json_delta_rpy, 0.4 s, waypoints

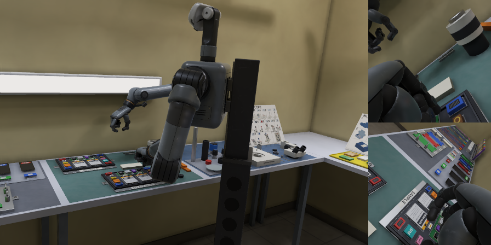R 515 -211 171, 0 0 -100, 59 81 0, 16, tips 17 24 107, 26 69 109, 6 44 74, -13 40 67. L 342 -117 44, 29 -25 -92, -69 61 -39, 0, tips 23 -44 81, 24 -47 124, 6 -44 75, -13 -40 67. Base. Camera -151 1271 588, 21 -96 -21, -97 -23 8

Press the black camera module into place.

{"right": {"position": {"x": -0.2, "y": 0.4, "z": 0.3}, "thumb": {"thumb_x": -0.9, "thumb_y": -1.0, "thumb_z": -0.5}, "index": {"index_x": 0.6, "index_y": 0.0, "index_z": 0.0}, "middle": {"middle_x": 0.0, "middle_y": -0.4, "middle_z": -0.4}, "ring": {"ring_x": -0.2, "ring_y": 0.0, "ring_z": 0.1}}, "left": {"position": {"x": 13.8, "y": 27.7, "z": -5.6}, "rotation": {"roll": 0.0, "pitch": 0.0, "yaw": 3.5}, "thumb": {"thumb_x": 0.2, "thumb_y": -0.2, "thumb_z": 0.8}, "index": {"index_x": 0.2, "index_y": 0.3, "index_z": -0.2}, "middle": {"middle_x": 0.0, "middle_y": 0.0, "middle_z": 0.8}, "ring": {"ring_x": 0.2, "ring_y": 0.0, "ring_z": -0.1}}, "base": {"forward": -0.1, "left": 0.0, "turn_left": 0.0}}
